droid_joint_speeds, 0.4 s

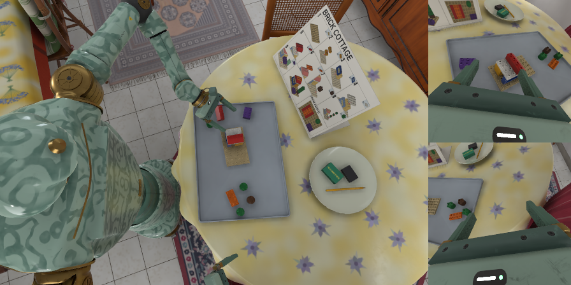R joints 5 59 -10 129 57 -62 -141, 465 -296 165, 72 26 -64, 34 -94 0, 110. L joints 93 67 -134 119 -32 -33 -51, 466 251 102, 75 -44 -49, -50 -86 1, 85. Torso joints 306. Base. Camera 384 -83 1039, 2 25 -97, 100 -6 1

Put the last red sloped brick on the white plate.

[0.00, 0.00, 0.00, 0.00, 0.00, 0.00, 0.00, 0.00, -0.45, 0.06, 0.37, 0.17, 0.80, -0.79, -0.12, 0.22, 0.000, 0.000, 0.000, 0.000]
